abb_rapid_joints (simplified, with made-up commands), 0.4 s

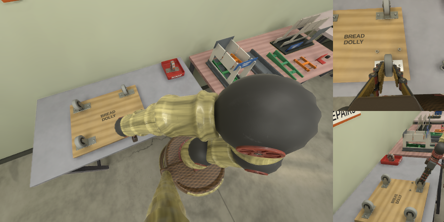R joints -59 -23 46 116 -41 31 87, 325 306 116, 42 5 -91, 10 -99 0, 25. Torso joints 239. Camera 30 176 800, 41 -13 -90, -29 -96 0
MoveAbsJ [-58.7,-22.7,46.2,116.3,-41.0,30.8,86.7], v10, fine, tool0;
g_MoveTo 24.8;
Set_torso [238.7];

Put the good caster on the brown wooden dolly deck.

MoveAbsJ [-58.6,-23.0,46.5,116.4,-41.4,30.3,87.1], v10, fine, tool0;
g_MoveTo 45.3;
